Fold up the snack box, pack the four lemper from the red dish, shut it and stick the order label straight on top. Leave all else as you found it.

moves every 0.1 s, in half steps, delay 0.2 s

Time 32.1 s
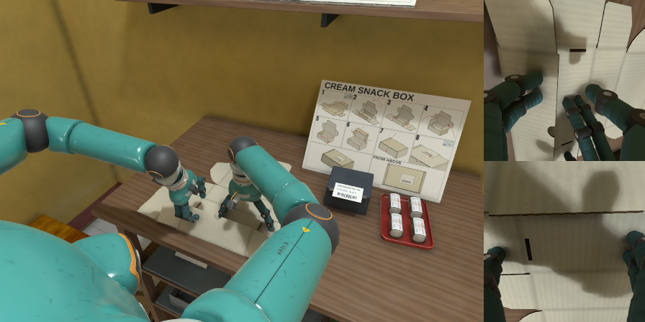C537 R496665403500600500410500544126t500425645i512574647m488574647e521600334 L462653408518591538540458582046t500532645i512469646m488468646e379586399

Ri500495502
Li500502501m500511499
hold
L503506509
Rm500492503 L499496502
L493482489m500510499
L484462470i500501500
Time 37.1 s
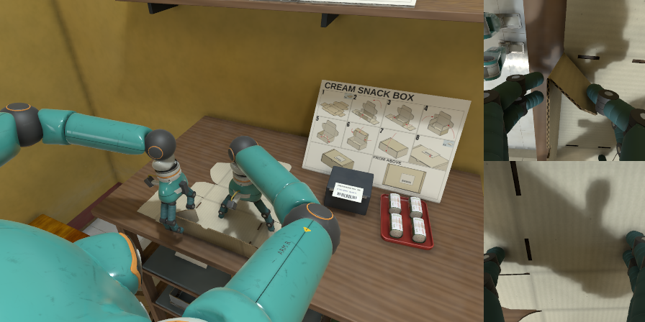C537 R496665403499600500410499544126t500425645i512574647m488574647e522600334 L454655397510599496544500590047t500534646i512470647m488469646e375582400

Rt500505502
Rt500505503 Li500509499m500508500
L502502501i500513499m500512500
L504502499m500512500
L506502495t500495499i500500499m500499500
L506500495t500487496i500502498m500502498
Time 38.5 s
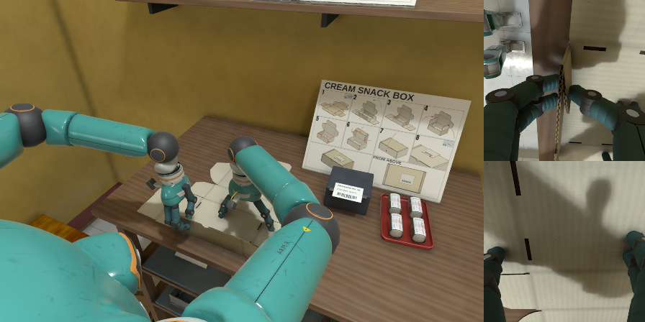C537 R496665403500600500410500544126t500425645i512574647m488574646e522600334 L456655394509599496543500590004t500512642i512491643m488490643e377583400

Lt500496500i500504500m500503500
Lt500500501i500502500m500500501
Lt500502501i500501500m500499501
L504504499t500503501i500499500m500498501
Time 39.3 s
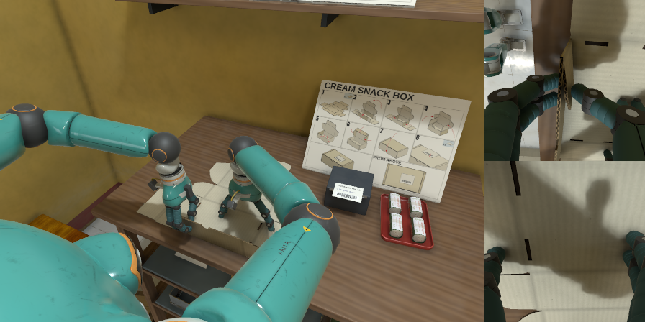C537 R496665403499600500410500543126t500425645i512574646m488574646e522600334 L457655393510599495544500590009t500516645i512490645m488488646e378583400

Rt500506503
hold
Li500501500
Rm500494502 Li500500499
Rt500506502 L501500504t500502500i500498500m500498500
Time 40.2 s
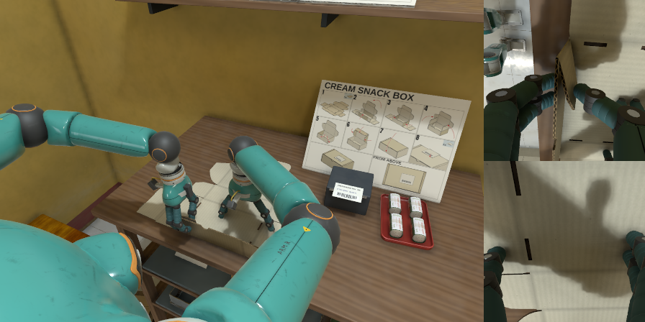C537 R496665403500600500410500543126t500425646i512574647m488574647e522600334 L457655394510599495544500590015t500519645i512487646m488486646e378583400

Rm500494502 L496492511t500510500i500491500
L494488513501502503500e497482503
L491480514t500502500
Ri500498501 L489470515500500500500t500497500
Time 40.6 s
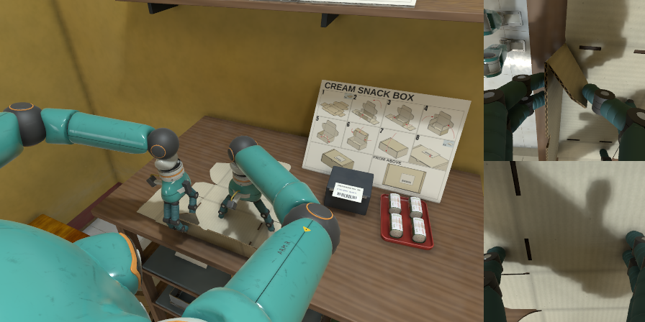C537 R496665403500600500410500543126t500425646i512574647m488574647e522600334 L456653395510599495544500590037t500530646i512475646m488476646e377582400

R500524494 L487458515t500495499i500503499m500504499
L487458515t500490497i500507498m500508498
L491466510t500491497i500508498m500508498
L496482505t500492498
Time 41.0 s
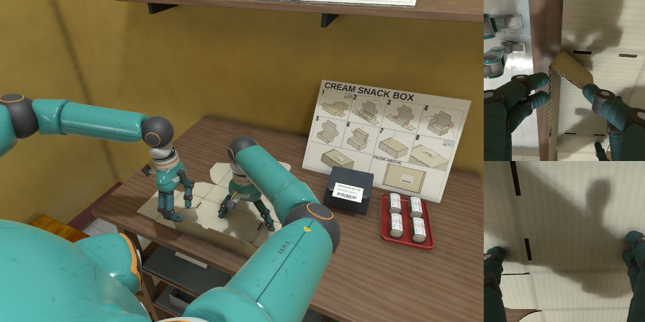C537 R496665403500600500410500543126t500425646i512574647m488574647e522600334 L453646398509599496544500590034t500528645i512476646m488476646e374577401

L499494504t500503502i500495502m500494502
Rt500505501 Lm500493502
Rt500504501
hold
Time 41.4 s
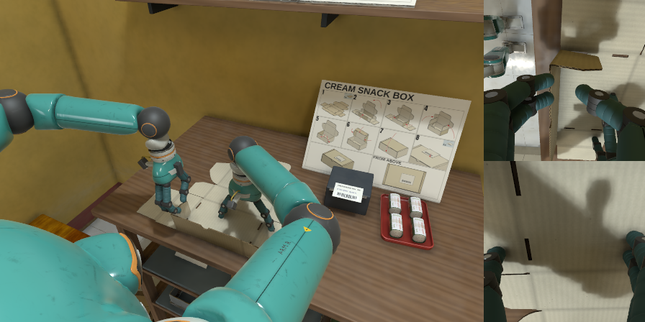C537 R496665403500600500410500543126t500425646i512574647m488574647e522600334 L452642399509599496544500590026t500522644i512479646m488479646e372575401

hold
Lt500503501i500497501m500497501
Lt500515504i500485503m500485503
Lt500529504i500473503m500473503
Rt500505502 Lt500541500i500460500m500460500
Lt500535497i500464497m500464497
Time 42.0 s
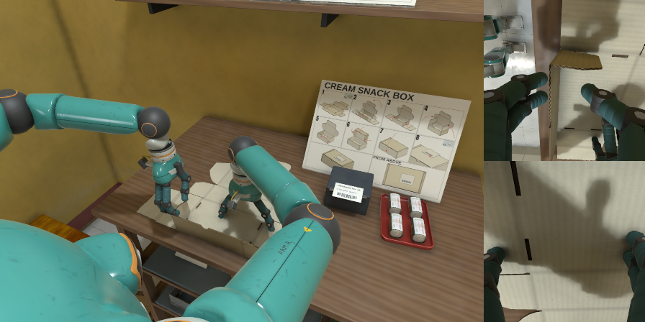C537 R496665403499600500410499543126t500425645i512574647m488574646e522600334 L452642399509599496544500590041t500530647i512471648m488471648e372575401

Lt500521496
Lt500510497
Ri500497502
Rt500505503 Lt500502499
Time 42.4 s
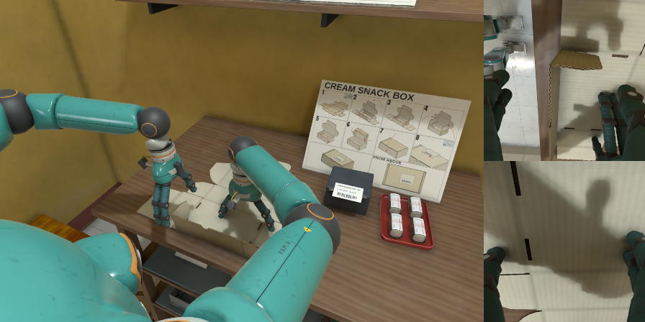C537 R496665403499600500410499543126t500425645i512574647m488574646e522600334 L452642399509599496544500590125t500572647i512430648m488429648e372575401

Rt500506503 L499502504498496499500t500492500i500508500m500508500
Ri500497501 L499502510496488501500t500488500i500511500m500511500
L498500518494474500500t500488500i500511500m500511500
L498500527491460501500t500491499i500510499m500510499
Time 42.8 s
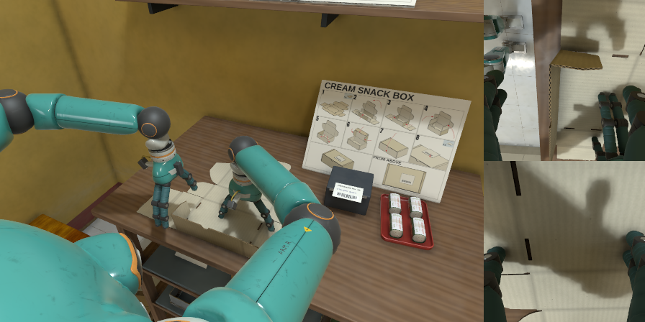C537 R496665403499600500410500543126t500425646i512574647m488574647e522600334 L452642399509599495543500590126t500573646i512429647m488429647e372575401

L496500532489448501500t500493499i500510499m500510499
L496502534489444501500t500495500i500510500m500511500
L495502536489442501500t500494500i500512500m500512500e490498499
Rt500505502 L495500536487442500500t500493500i500512496m500512496e492496500
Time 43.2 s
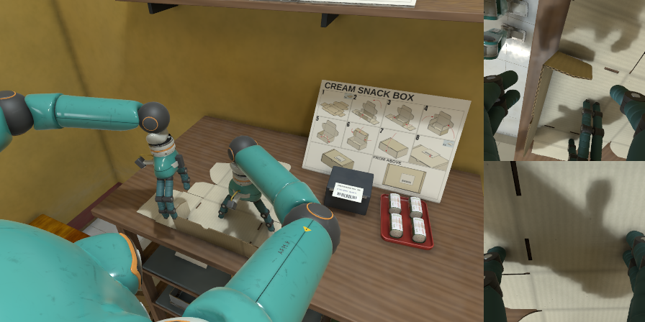C537 R496665403500600500410500543126t500425646i512574647m488574647e522600334 L451642404511599492517506598098t500559645i512444647m488444647e371575401

L494500538487442502500t500492500i500511493m500512492
L493502536487440502500t500492500i500513485m500513485
L495500536489440501500t500492497i500505493m500505493
Ri500496501 L495500536489442501500t500491493i500504493m500504493
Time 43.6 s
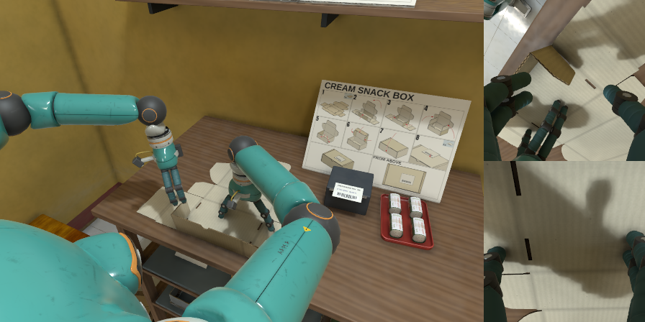C537 R496665403500600500410500543126t500425646i512574647m488574647e522600334 L450642411515598488474516595075t500551645i512459643m488459643e369576400

L495502536487442500500t500491490i500502496m500502496
Rt500504502 L495502536487442500500t500492491
Rt500504501 L498504539489446501500t500496494e498498499
L503510545491454501500t500497495
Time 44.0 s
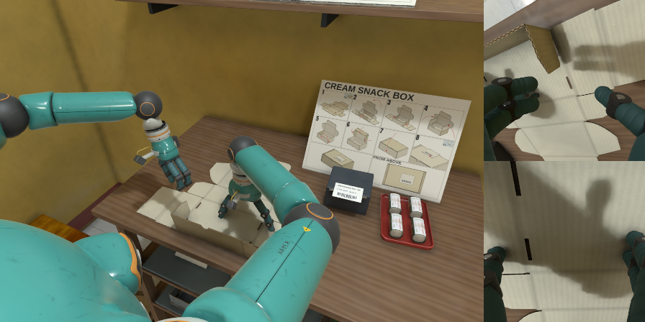C537 R496665403500600500410500543126t500425646i512574646m488574647e522600334 L449642418520597487436523573055t500540639i512467633m488467632e367577400

Ri500497501 L514520555494466500500t500498496
L526534565496480501500t500499501i500502499m500502499
L533542569t500501502i500500499m500499500
L533548563500498500500t500499500m500500501
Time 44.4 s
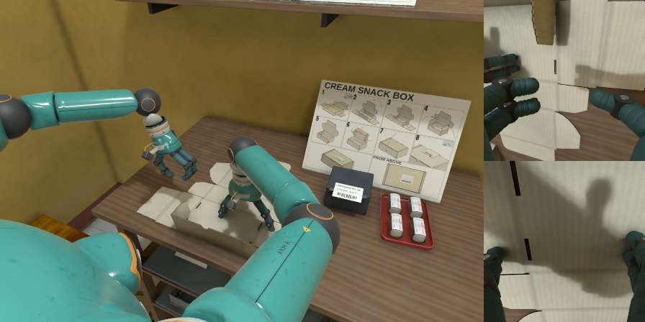C537 R496665403499600500410499543126t500425645i512574646m488574647e522600334 L449643428525596488415528545049t500534631i512468631m488468631e369578400

L525550548t500499497i500499500m500499500
L513550527
L505542512
Rm500494503 L503530505
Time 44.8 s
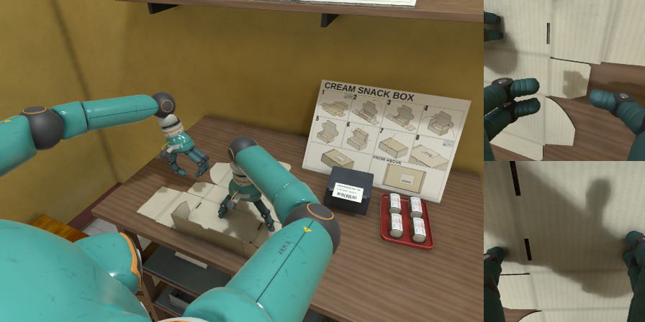C537 R496665403499600500410499543126t500425645i512574646m488574647e522600334 L455653440525596487413528541048t500534631i512468630m488468631e386585399

L503518503
Ri500497502
L499504502
Rt500505502m500494502
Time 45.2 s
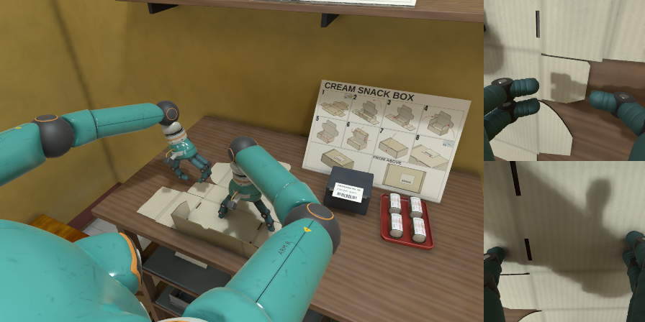C537 R496665403499600500410499543126t500425645i512574646m488574647e522600334 L456659442525596488414528542048t500533630i512468630m488468630e389589397

R499526496
hold
hold
Ri500497501 L501508503
Rt500506503 L503514503
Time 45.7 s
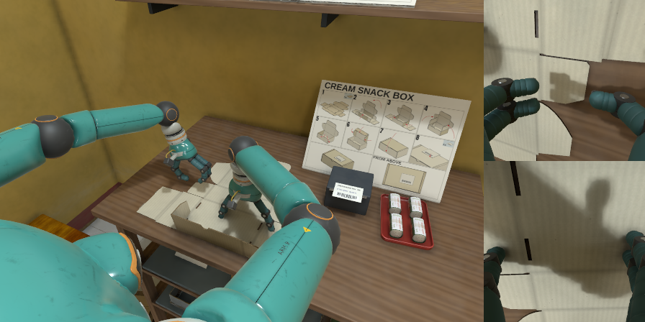C537 R496665403499600500410499543126t500425645i512574647m488574647e522600334 L456659442525596488414528542048t500533630i512468630m488468630e389589397

L503522505500502500500
L502526507
R500524494 L503524505
Rm500495502 L505516504
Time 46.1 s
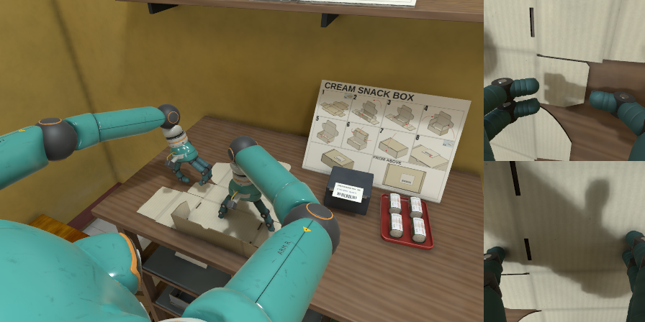C537 R496665403499600500410499543126t500425646i512574647m488574647e522600334 L456662442525596488414528543048t500533630i512468630m488468630e391590397

L503508505
hold
Ri500497501
hold
